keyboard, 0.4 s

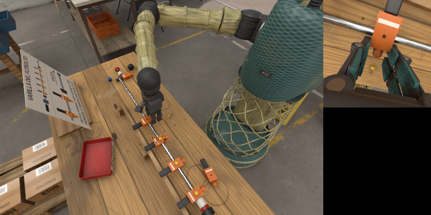R -64 644 445, 0 100 0, -51 0 86, 33. Base. Camera 734, -4 79 61, 100 4 0

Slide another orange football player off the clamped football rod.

> a13 w23 x33
